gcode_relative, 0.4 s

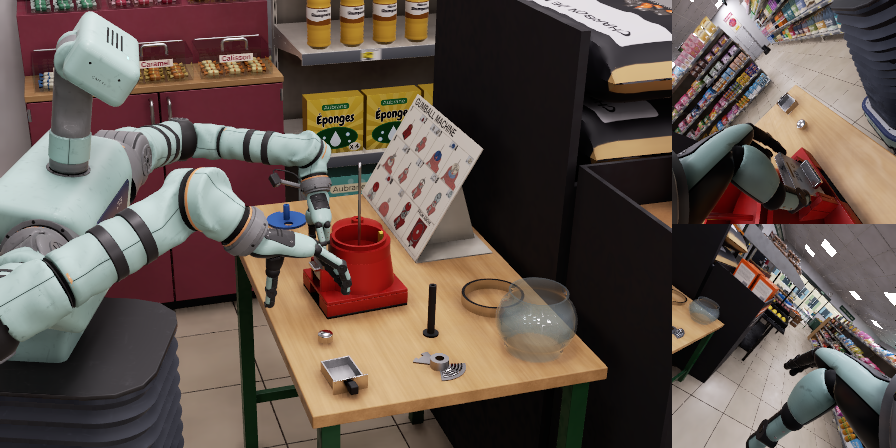R 469 -307 411, 19 12 -97, 96 16 21, 81, tips 13 -10 103, 18 89 104, 3 90 105. L 418 399 126, -2 0 -100, -42 91 1, 34, tips 13 -8 105, 13 -71 105, 6 -38 53. Base. Camera 590 -1439 1037, -7 90 -42, 100 7 0

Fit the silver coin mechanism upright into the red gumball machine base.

T2 G91 G1 X0.1 Y0.1 Z-13.2 A0.6 B-0.1 C0.0 S19.1
